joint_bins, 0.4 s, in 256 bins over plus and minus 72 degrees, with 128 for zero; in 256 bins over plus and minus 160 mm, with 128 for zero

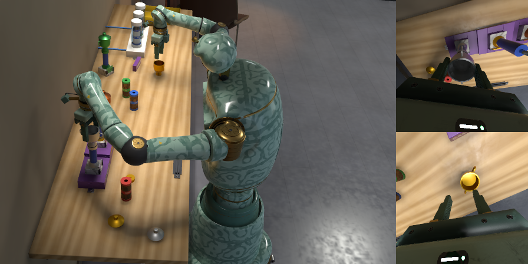R joints 118 96 -95 93 -133 123 -28, 380 -600 136, 0 0 -100, -31 -95 0, 50. L joints 107 24 -73 79 144 -140 -96, 577 140 217, 0 1 -100, -42 -91 -1, 56. Torso joints 226. Base. Camera 289 1364 1259, -6 -77 -63, -100 0 9

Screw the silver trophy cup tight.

128 128 128 128 128 128 128 115 127 128 129 128 128 127 66 106 128 128 128 128
